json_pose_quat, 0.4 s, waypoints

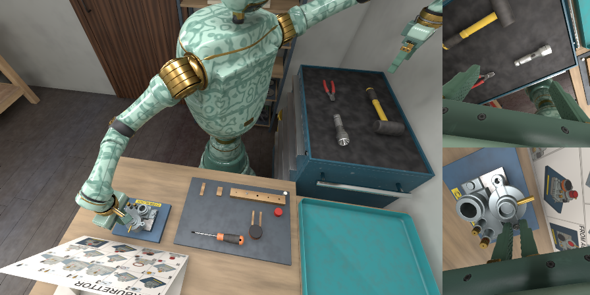R 134 -616 109, 0 0 -100, 53 -85 0, 13. L 458 361 476, 0 0 -100, 0 -100 0, 110. Base. Camera 554 -514 867, -45 39 -80, 66 75 0
{"right": {"position": [0.134, -0.616, 0.109], "rotation": [0.001, 0.961, 0.276, 0.001], "gripper": 0.013}, "left": {"position": [0.458, 0.361, 0.476], "rotation": [0.001, 1.000, 0.001, 0.001], "gripper": 0.110}, "base": [0.000, 0.000, 0.000]}

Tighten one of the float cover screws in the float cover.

{"right": {"rotation": [0.002, 0.765, 0.644, -0.001]}}
